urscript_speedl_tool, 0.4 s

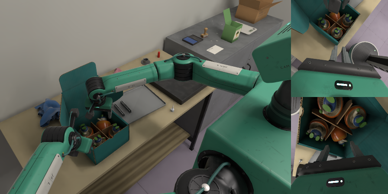R -175 761 696, -2 98 22, -100 -3 6, 70. L -193 691 480, 15 85 51, 96 0 -29, 14. Base. Camera 906, 3 68 74, 100 -4 0

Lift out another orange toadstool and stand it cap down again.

speedl(in_tool([0.000, -0.004, 0.034, 0.00, 0.00, 0.00]), a=5) # right
rq_move(92) # right
speedl(in_tool([0.000, 0.000, 0.000, 0.00, 0.00, 0.00]), a=5) # left
rq_move(222) # left
set_base([0.000, 0.000, 0.000])
